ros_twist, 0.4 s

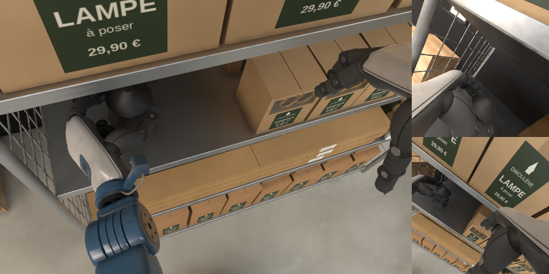R 400 -120 1334, 0 0 -100, 100 0 0, 136, tips 21 -15 175, 30 148 177, 6 149 178, -18 150 173, -40 147 146. L 638 170 1183, 70 -63 -34, -66 -75 0, 76, tips 21 -18 177, 34 -120 178, 9 -111 178, -14 -58 82, -31 -58 74. Camera 270 204 1747, 40 -24 -89, -34 -93 10

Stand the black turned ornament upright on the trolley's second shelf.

right_twist: {linear: {x: 0.000, y: 0.000, z: 0.000}, angular: {x: 0.00, y: 0.00, z: 0.00}}
right_gripper: {position: 0.136}
right_thumb: {thumb_x: 0.000, thumb_y: 0.000, thumb_z: 0.000}
right_index: {index_x: 0.000, index_y: 0.000, index_z: 0.000}
right_middle: {middle_x: 0.000, middle_y: 0.000, middle_z: 0.000}
right_ring: {ring_x: 0.000, ring_y: 0.000, ring_z: 0.000}
right_little: {little_x: 0.000, little_y: 0.000, little_z: 0.000}
left_twist: {linear: {x: -0.003, y: -0.018, z: 0.000}, angular: {x: 0.00, y: 0.01, z: -0.03}}
left_gripper: {position: 0.061}
left_thumb: {thumb_x: 0.003, thumb_y: -0.002, thumb_z: -0.002}
left_index: {index_x: 0.000, index_y: 0.000, index_z: 0.000}
left_middle: {middle_x: 0.000, middle_y: 0.000, middle_z: 0.000}
left_ring: {ring_x: 0.001, ring_y: -0.005, ring_z: -0.005}
left_little: {little_x: 0.000, little_y: 0.000, little_z: 0.000}
